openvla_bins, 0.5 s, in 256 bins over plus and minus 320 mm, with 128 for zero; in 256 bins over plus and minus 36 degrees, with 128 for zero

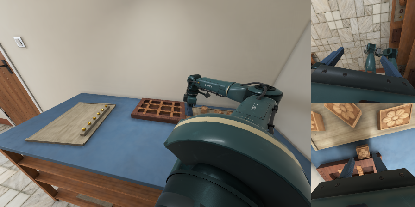R 216 52 705, 0 87 49, -20 48 -85, 53. L -379 367 4, -1 87 50, 54 -41 73, 110. Base. Head -57 30. Camera 469, 0 -87 -50

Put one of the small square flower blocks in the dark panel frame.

129 140 134 128 128 128 123 128 128 128 128 128 128 255 128 128 128 128 128
